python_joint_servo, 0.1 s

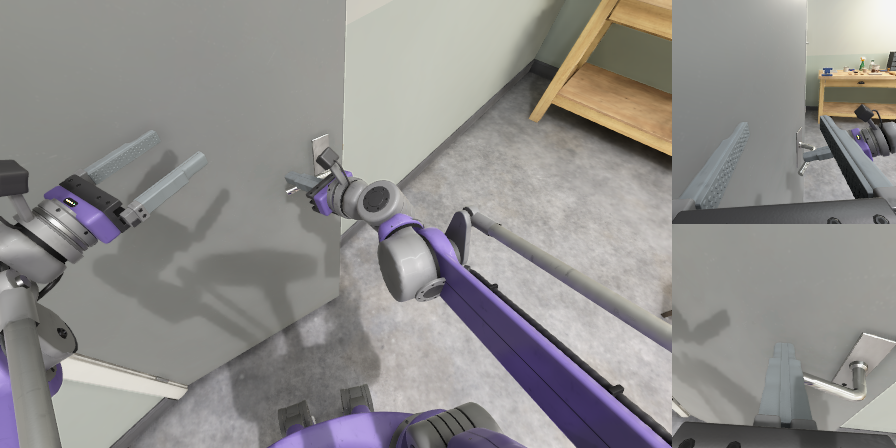R joints -3 -16 112 58 33 113, 455 -39 1071, 77 50 -40, 55 -83 1, 0. L joints 25 -29 90 92 71 87, 381 115 1252, 70 -71 -7, -71 -70 5, 80. Torso joints 286. Camera 26 -18 1550, 53 -14 -84, -25 -97 0
right.servo_j([-0.057, -0.279, 1.960, 1.006, 0.572, 1.966])
right.gripper.move(0.000)
left.servo_j([0.445, -0.504, 1.562, 1.598, 1.235, 1.514])
left.gripper.move(0.080)
torso.move(0.286)

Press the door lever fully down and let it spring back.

right.servo_j([-0.099, -0.216, 2.000, 0.926, 0.545, 2.063])
left.servo_j([0.445, -0.505, 1.562, 1.599, 1.236, 1.513])
